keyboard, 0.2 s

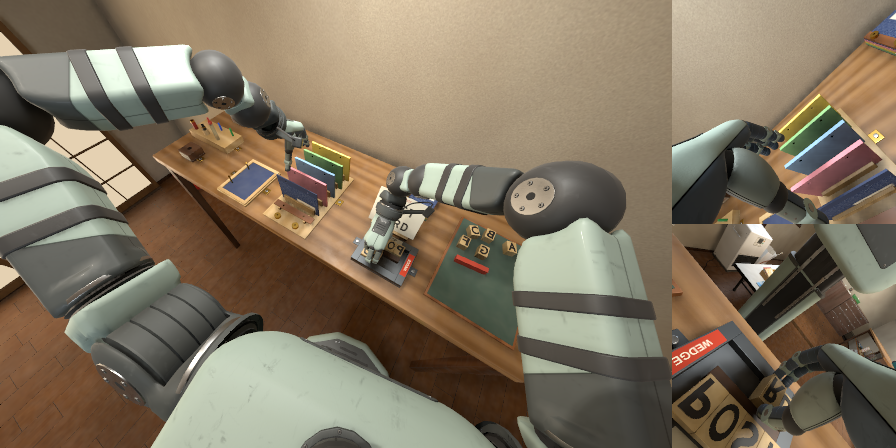R 109 550 262, -1 100 -4, -52 -4 -85, 30, tips 13 19 104, 20 61 105, 5 61 105, -8 36 47. L -99 386 458, 0 100 0, -37 0 -93, 81, tips 13 10 103, 18 -89 104, 3 -89 105, -11 -90 102. Base. Camera 591, 0 84 54, 100 0 0

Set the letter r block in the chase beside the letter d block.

R> a2 f1 s1 i2 l1 x15
